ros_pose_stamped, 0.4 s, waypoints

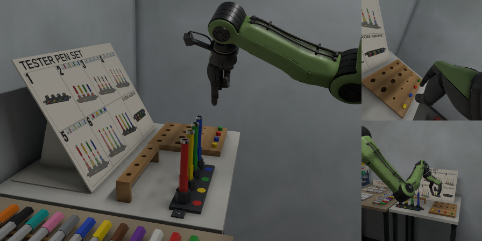R 462 -447 999, 1 -3 -100, 25 -97 3, 12, tips 15 28 124, 15 66 125, 6 44 74, -10 41 66. Camera 269 366 1208, 31 -90 -31, -94 -34 3
pose: {position: {x: 0.4616, y: -0.4472, z: 0.9990}, orientation: {x: 0.992, y: 0.124, z: 0.001, w: 0.014}}
gripper: {position: 0.0119}
thumb: {thumb_x: 0.0148, thumb_y: 0.0280, thumb_z: 0.1240}
index: {index_x: 0.0151, index_y: 0.0657, index_z: 0.1251}
middle: {middle_x: 0.0063, middle_y: 0.0441, middle_z: 0.0740}
ring: {ring_x: -0.0098, ring_y: 0.0407, ring_z: 0.0661}

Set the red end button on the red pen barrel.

pose: {position: {x: 0.4615, y: -0.5154, z: 0.9489}, orientation: {x: 0.999, y: 0.046, z: -0.001, w: 0.019}}
gripper: {position: 0.0120}
thumb: {thumb_x: 0.0147, thumb_y: 0.0278, thumb_z: 0.1240}
index: {index_x: 0.0145, index_y: 0.0656, index_z: 0.1250}
middle: {middle_x: 0.0062, middle_y: 0.0441, middle_z: 0.0735}
ring: {ring_x: -0.0098, ring_y: 0.0407, ring_z: 0.0662}
